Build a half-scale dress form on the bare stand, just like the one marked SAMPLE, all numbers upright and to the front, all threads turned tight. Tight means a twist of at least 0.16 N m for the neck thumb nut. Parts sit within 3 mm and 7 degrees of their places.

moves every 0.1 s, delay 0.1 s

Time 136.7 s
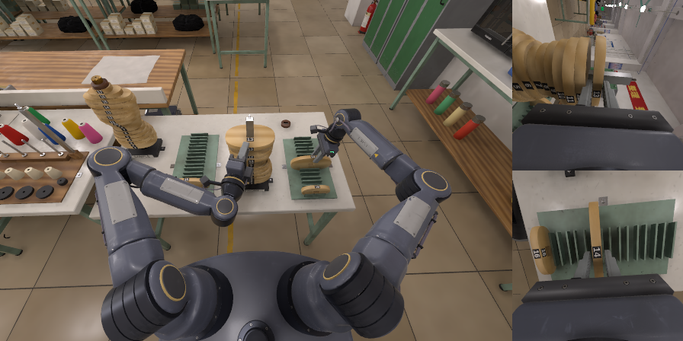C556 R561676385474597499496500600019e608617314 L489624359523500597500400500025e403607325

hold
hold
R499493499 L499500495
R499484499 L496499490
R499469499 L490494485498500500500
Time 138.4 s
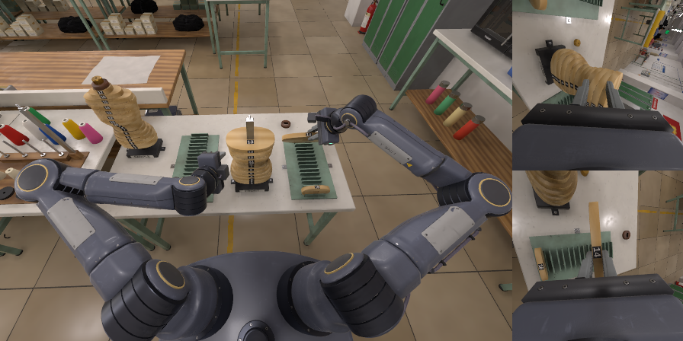C556 R546634382473583549497449586017e618600300 L470630349516556581492419558031e383596306

R480467493520500501500 L478519497481498499500
R479464491520500501500 L468523503481500499500e474516468
R479460488520500501500 L459526508481502498500e474522462
R478456486519500501500 L455527510481503497500e477521462
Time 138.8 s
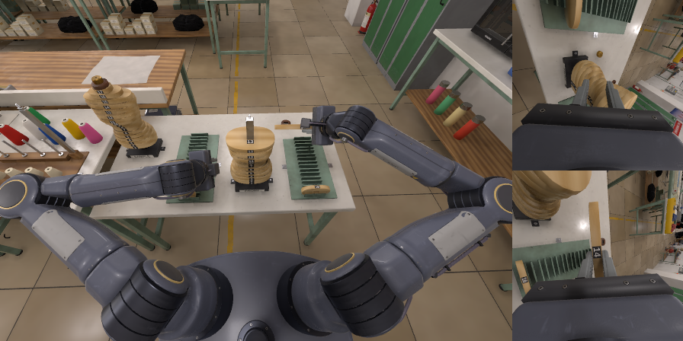C556 R538620379472565571498426567017e619596296 L461638348515576563489438578031e375600296

R478452484520500501500 L453527511481504498500e483520469
R477453483520500500500e494488505 L453527511481504498500e489517480
R475457483520500500500e490488511 L454527511481504498500e495514488
R467471485518500501500e483491523 L455526510481504498500e498512497
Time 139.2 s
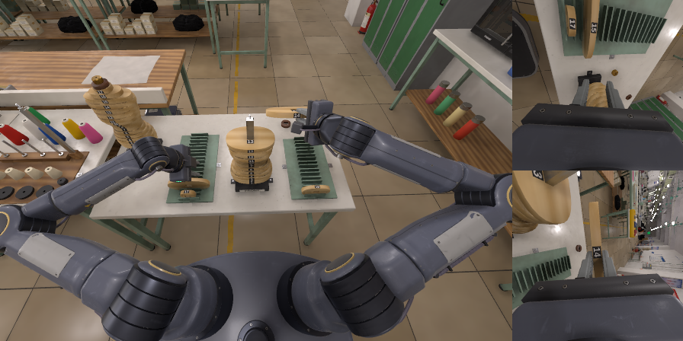C556 R529601373471542586499410544017e618591296 L442650353521590539491462592031e368608283

R459484485518500501500e473495536 L454527510481503499500e501512504
R453497486518500500500e463498546 L462527508483503499500
R450503486517500500500e452501552 L472528505485502499500
R452505486515500501500e448505550 L484525502489501500500
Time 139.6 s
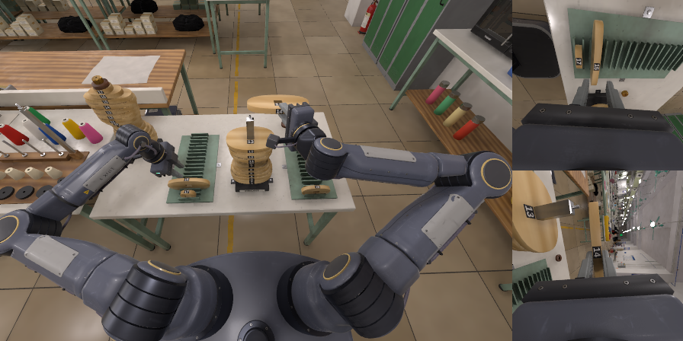C556 R513594367471518594499402519017e608588310 L424662358525596512495488599031e368613284

R460505488512500501500 L493519500494500500500
R473503490509499501500 L499509499
R486501494 L500502498499500501500
R496500497
